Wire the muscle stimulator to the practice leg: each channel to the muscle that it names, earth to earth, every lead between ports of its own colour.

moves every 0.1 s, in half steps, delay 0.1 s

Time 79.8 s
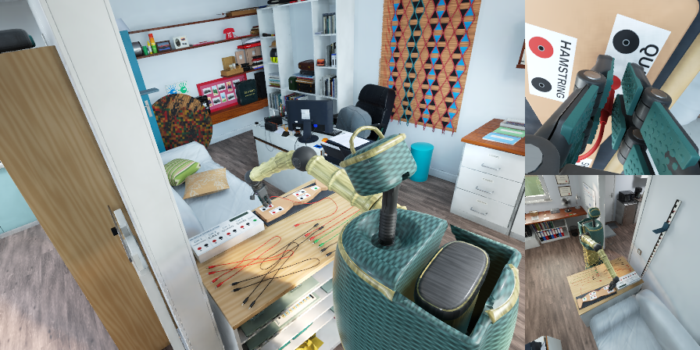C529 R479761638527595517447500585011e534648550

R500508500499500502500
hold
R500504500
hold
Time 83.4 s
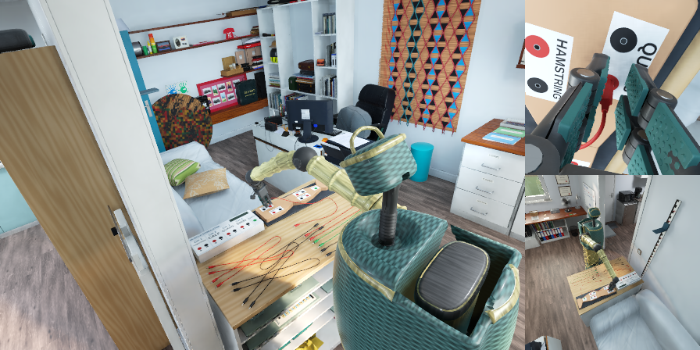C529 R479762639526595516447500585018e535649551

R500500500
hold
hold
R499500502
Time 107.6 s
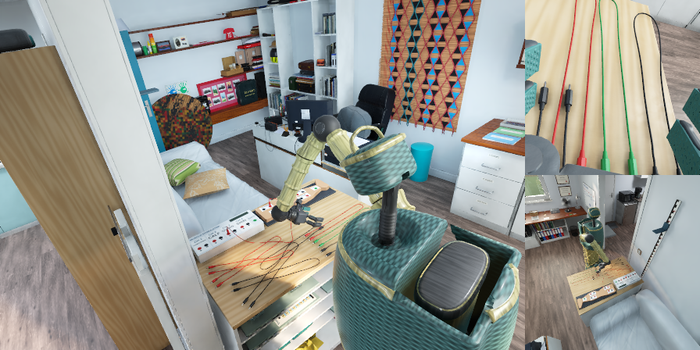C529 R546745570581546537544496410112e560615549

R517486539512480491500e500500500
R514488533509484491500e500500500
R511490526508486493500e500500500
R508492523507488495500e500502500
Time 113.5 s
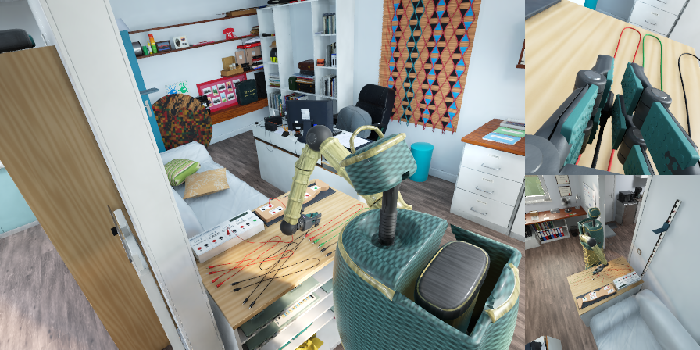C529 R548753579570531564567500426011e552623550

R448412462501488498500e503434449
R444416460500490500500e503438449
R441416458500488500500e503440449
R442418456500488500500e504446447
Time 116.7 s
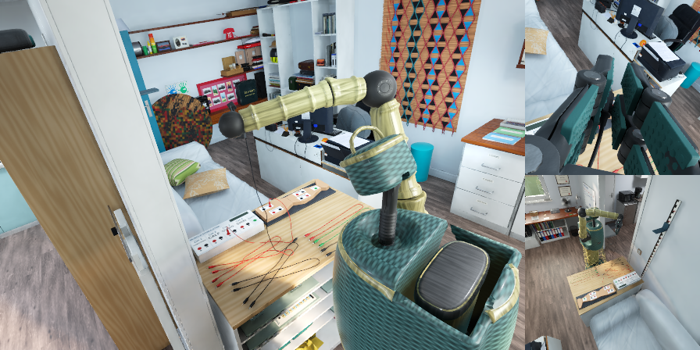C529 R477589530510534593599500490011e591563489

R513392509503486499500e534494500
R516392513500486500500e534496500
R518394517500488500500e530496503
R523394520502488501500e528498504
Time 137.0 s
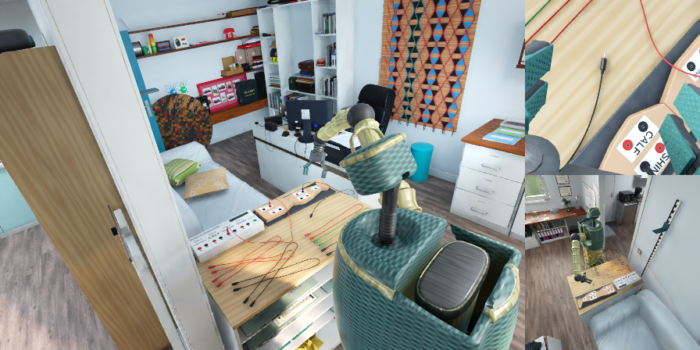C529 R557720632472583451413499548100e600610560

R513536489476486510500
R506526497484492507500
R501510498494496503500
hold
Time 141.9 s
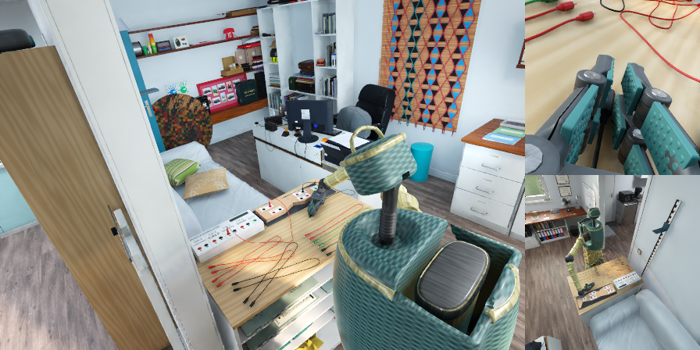C529 R546774618448530420416499554011e628682584

Re537530495
R498494504503502499500
R493482512506504497500e524502497
R485462524511506492500e523486496
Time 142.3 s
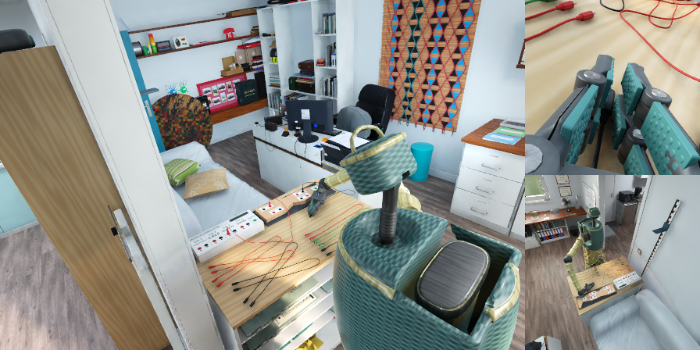C529 R546774618448531420416499554011e633687584

R472444539518510487500
R451432551524512481500
R437434552528514479500
R429438550528514479500
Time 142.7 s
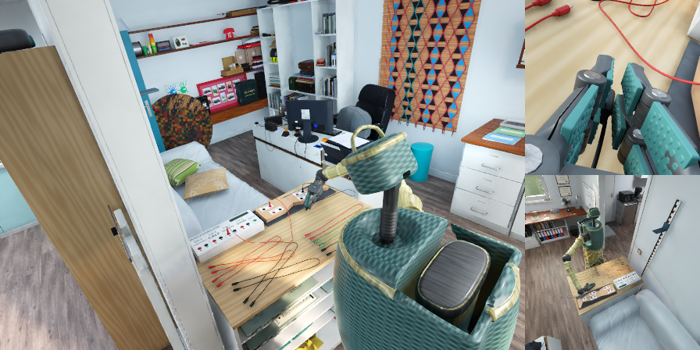C529 R541764627446545429420500560011e634679583

R425444545526514478500
R419446540524514477500
R413452537524516477500e434444496
R410456530524516477500e429446493
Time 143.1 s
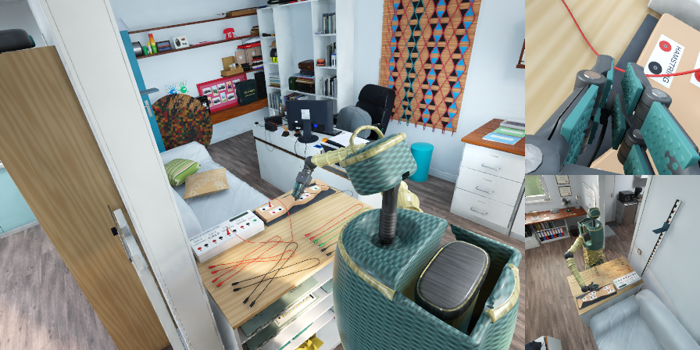C529 R524751637449566444426500568011e623665583

R404458520524514477500
R397460509524514477500
R395466497522514476500
R396470486522514473500
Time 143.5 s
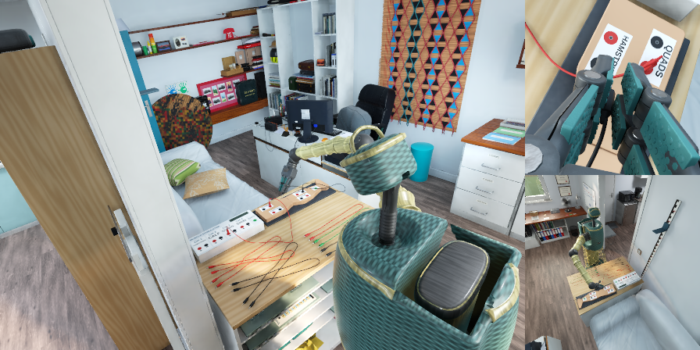C529 R504742642457582462434500575011e605653580

R396476473522516473500
R397482459520516472500e392446456
R402486446520514472500
R408492435518514471500
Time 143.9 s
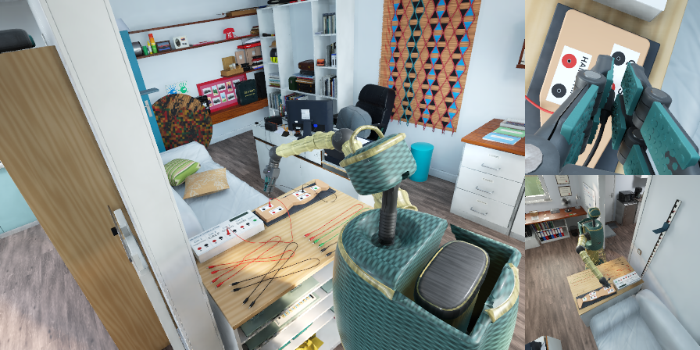C529 R482737637471594480443500582011e582641573

R417498427517514473500
R423502421515514472500
R430506416516514470500e388476425
R436516412515514469500
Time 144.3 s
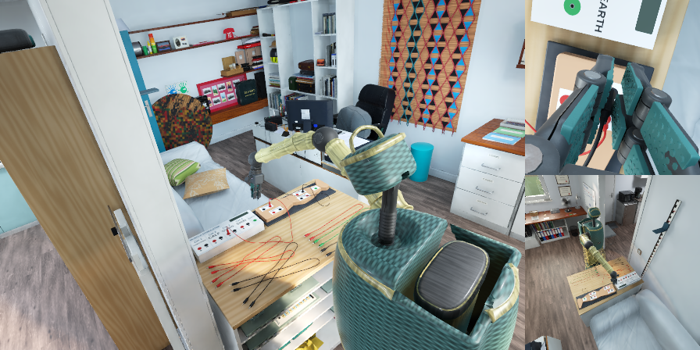C529 R464736623490599494452500588011e557631558

R443522409515514469500
R450524413512514470500
R462528420512514470500
R473530437511512472500e424530442
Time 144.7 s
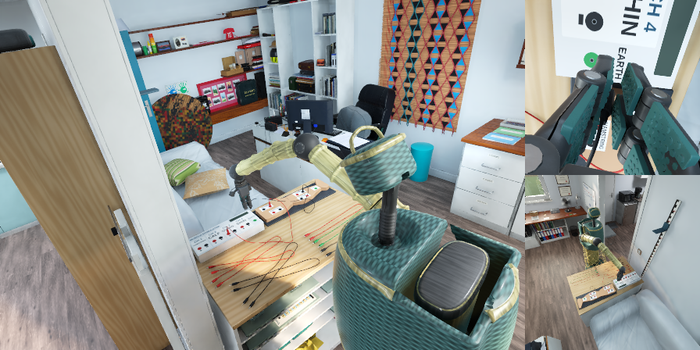C529 R451740604512599505462500592011e534630541

R485526457507508479500
R492516477502504488500
R499506490500502496500
hold
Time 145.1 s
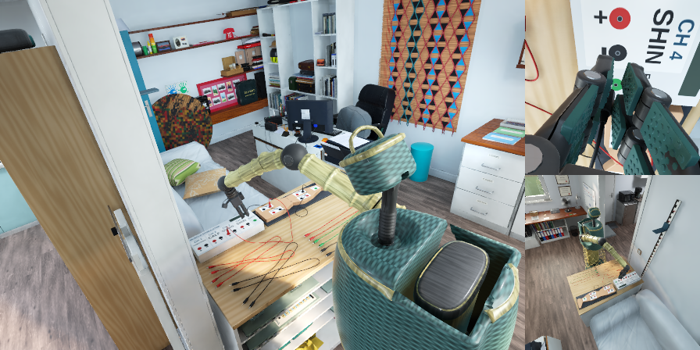C529 R447745594528595510468500595011e522636532

hold
hold
hold
hold
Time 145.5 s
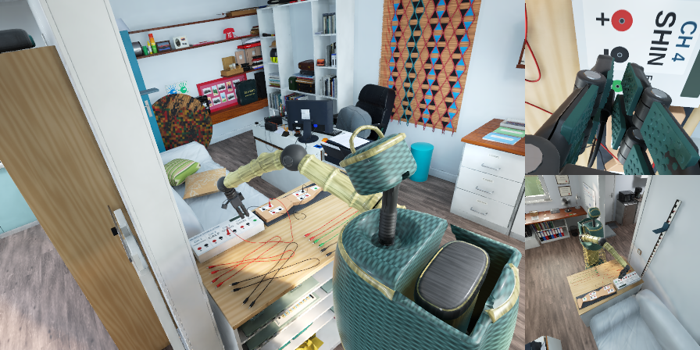C529 R447745593529595509468500595011e522636531

R502500501
hold
hold
hold
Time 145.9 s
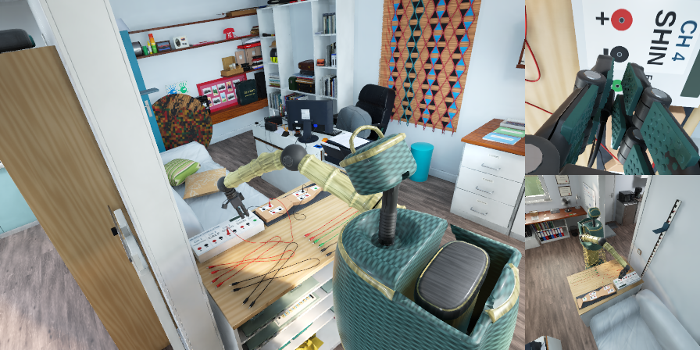C529 R447746594529595509468500595011e522636532

R489514499501500498500
R480530498
R483542498
R493538501
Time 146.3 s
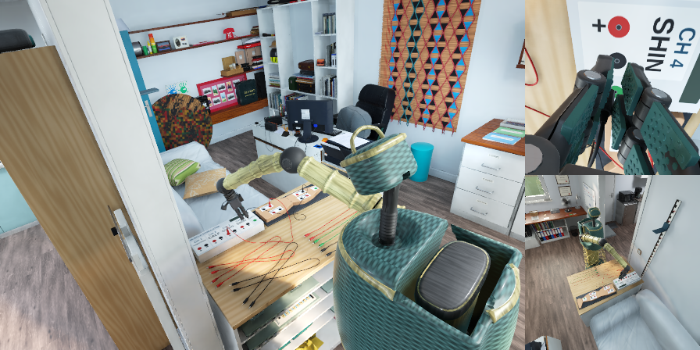C529 R445749593529595509468500595011e520640531

R500526500
R500514500
R500506500
hold
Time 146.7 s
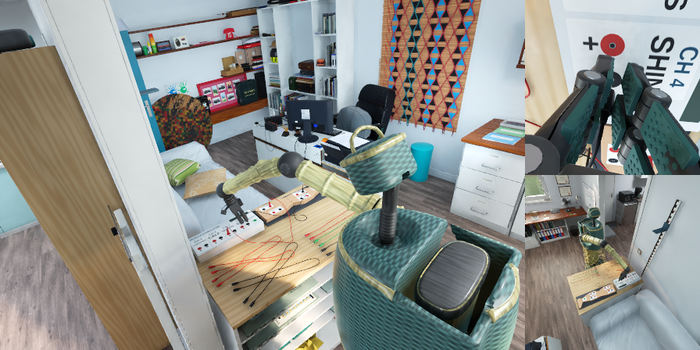C529 R444755594529595510468500595011e518644532

hold
hold
hold
R501502498
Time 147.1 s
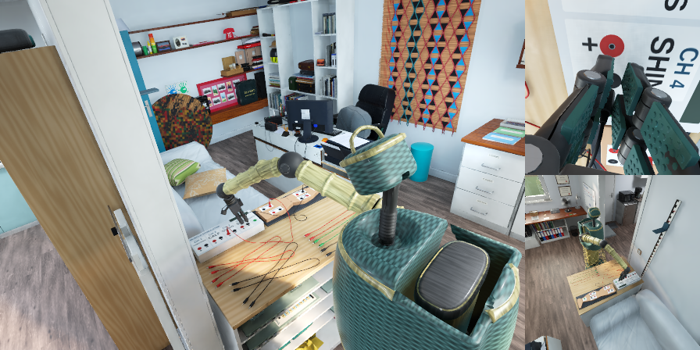C529 R444755594529595510468500595011e518644532

R501504498
R501506498
R502508501
R502510501499500502500
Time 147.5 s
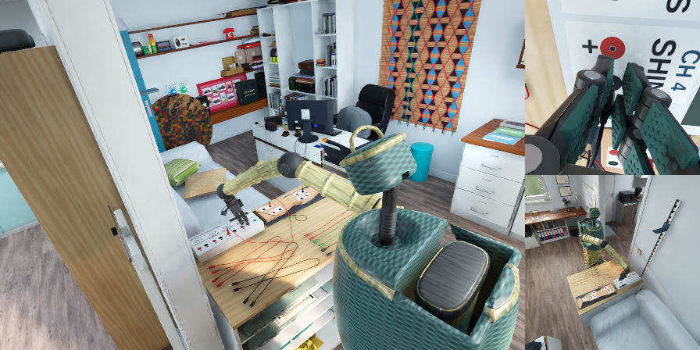C529 R444756593529595510468500595011e518644532

R502510501498500504500
R500508500
R500506500
hold
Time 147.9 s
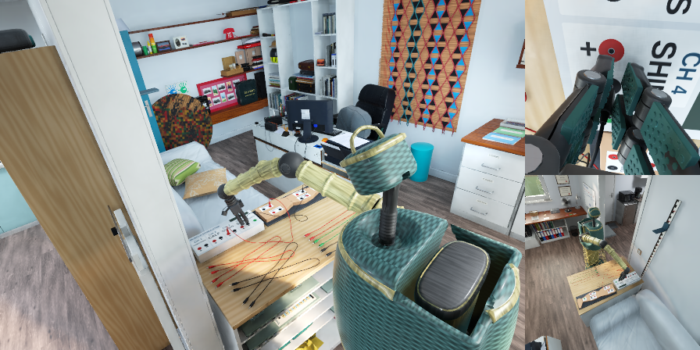C529 R444757594528596509468500595011e518645532

hold
R500522500500500504500
R502538501499500506500
R502540501
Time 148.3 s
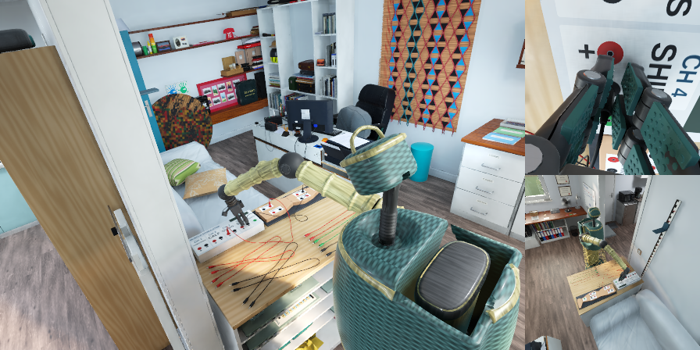C529 R444759594526596510468499595011e518646533

R502540501
hold
R503530499
R503514499e513496514
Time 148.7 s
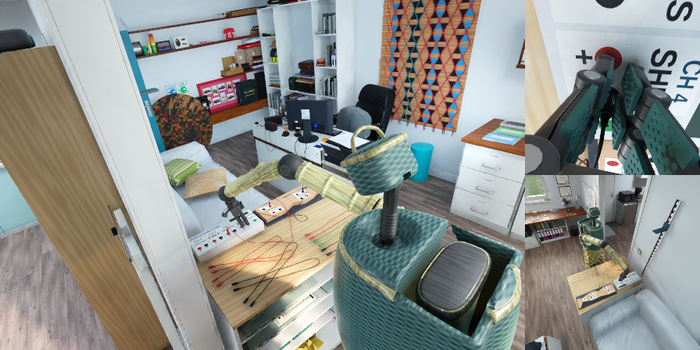C529 R444760594527596510468499595011e517647533

R503500499
R504494500
R503494499
R503494499
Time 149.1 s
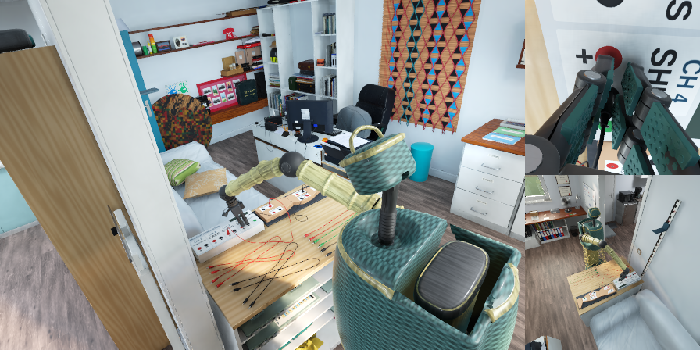C529 R444760594525596509468500595011e519645534

hold
hold
R503494499501500498513
hold
hold
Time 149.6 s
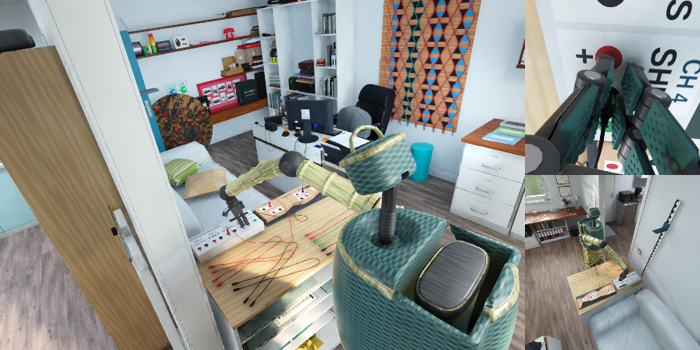C529 R444760594525596509468500595014e520645534

hold
R498500499
hold
hold
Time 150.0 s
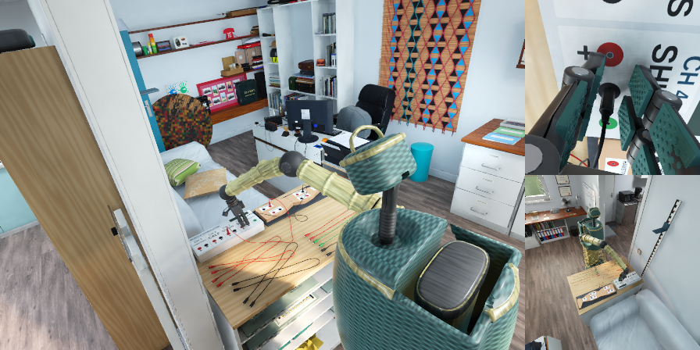C529 R444759594525596509468500595024e520644534

hold
hold
R496484498
R497466496498500504500
R510440490495498513500
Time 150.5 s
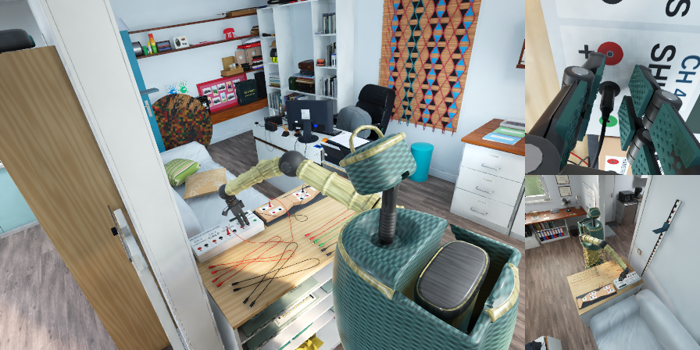C529 R444757594525596509468500595024e519644534

R529426484492496523520
R554426482488494530500e606386531
R573442479486492533500e631394545
R585462478486492533500e645412552
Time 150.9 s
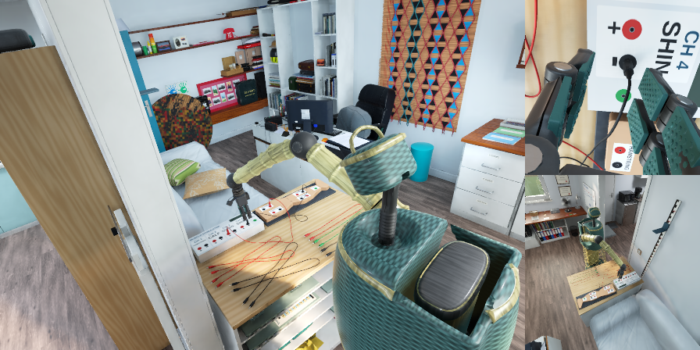C529 R452743590507600503464500593044e533625536

R591476479486494533500
R594486479483494534500
R595494481483492534500
R594502483484492532500
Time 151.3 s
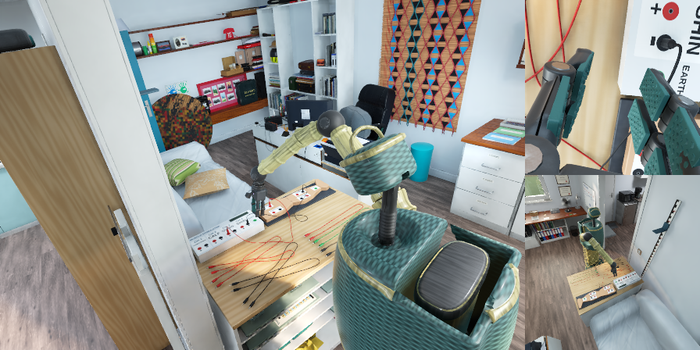C529 R471738586482598493459499591044e564610548

R591506484483492532500e644506550
R591510484483492532500e634512539
R594514483483494532500e637526541
R595518486483494532500e642542541
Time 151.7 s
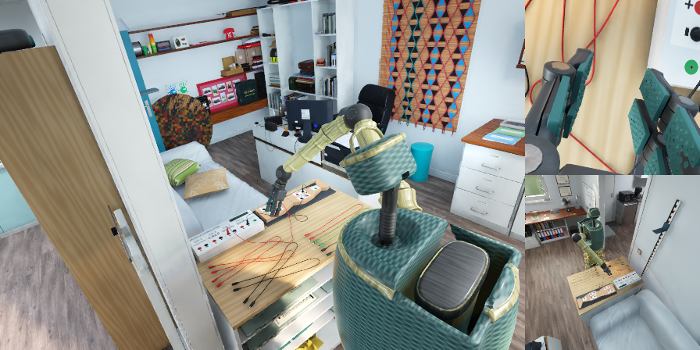C529 R491740582460590481454499589044e596610559

R595524489483492532500e641556539
R593530489481492531500e636570536
R589530487481492531500e628576529
R587536487481492531500e617580524
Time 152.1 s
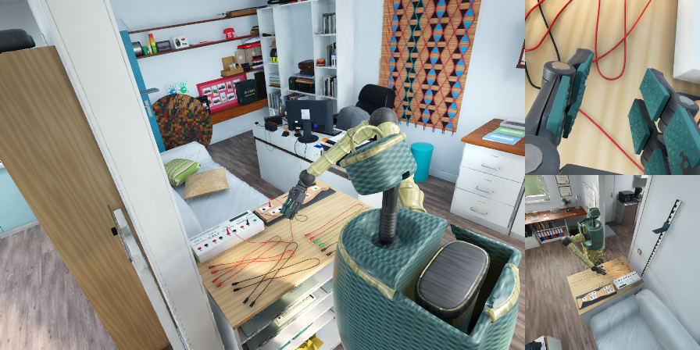C529 R511745579442574467450499587044e626621567

R584540489481492531500e604584519
R581548490481492531500e600600517
R574556490481492531500e600618514
R560558494479492530500e582626513
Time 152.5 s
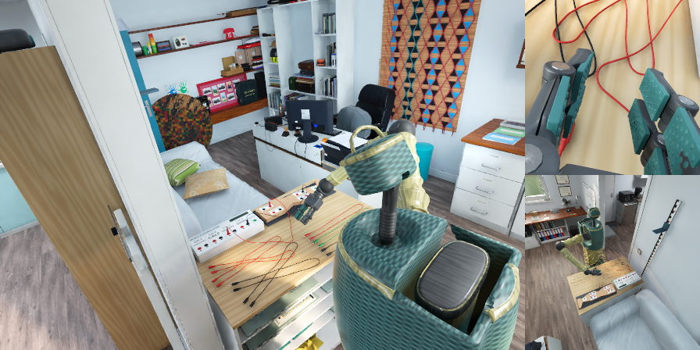C529 R529755577429554454446499584044e650639571

R547556498480492528500e545608513
R525544500486494522500e514572512
R510530499490496515500e499546511
R501514498
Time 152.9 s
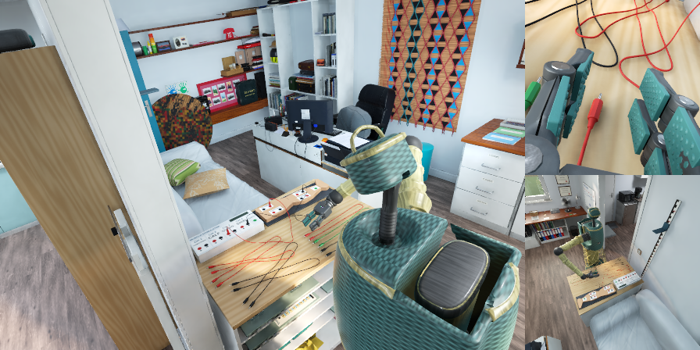C529 R538766577423533445442499581044e662661574

R499504497499500502500
hold
hold
R495506493500506500474
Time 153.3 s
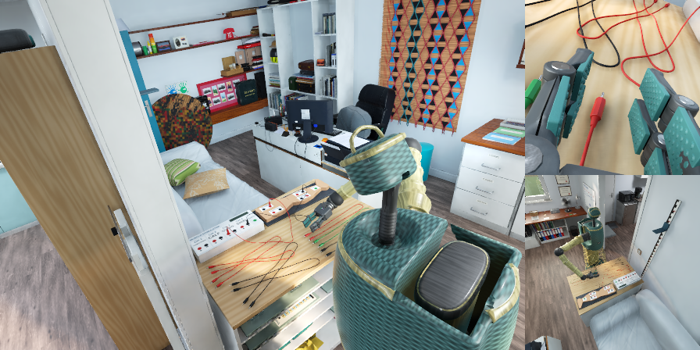C529 R538767577423531445441499581044e661665574

R490512485500512500500
R491512484499512502500
R494512485499510502500
R495520493
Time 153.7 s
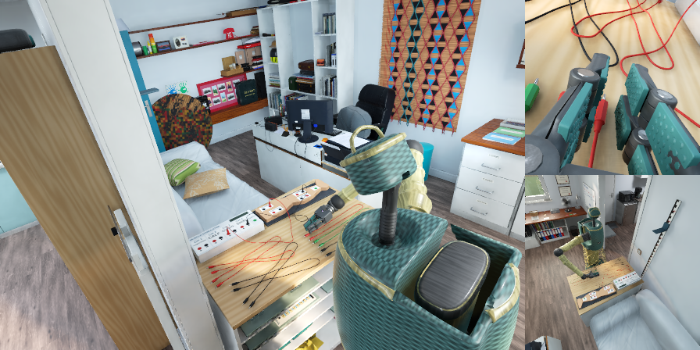C529 R536769574419530450447499585018e664667574

R497526496
R498524499
R498516499
R500508500
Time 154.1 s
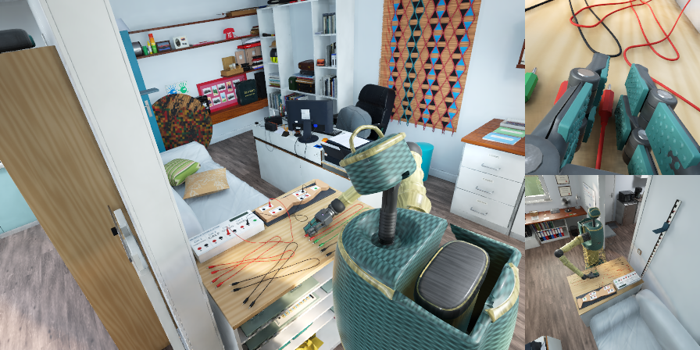C529 R536774573418530451449499586018e663670575

hold
hold
R500504500501500498482
hold
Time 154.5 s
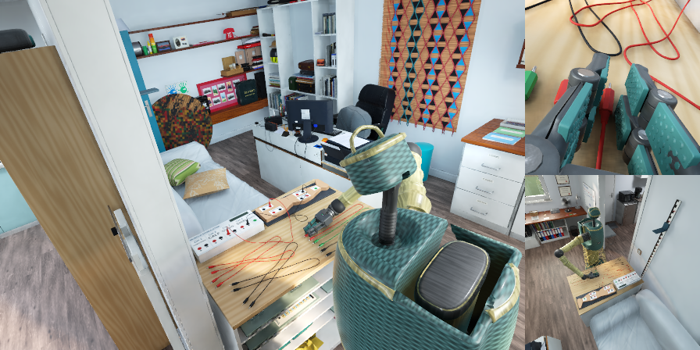C529 R536774574418529451449499586018e662671575

hold
hold
hold
hold
R497486501506500494500
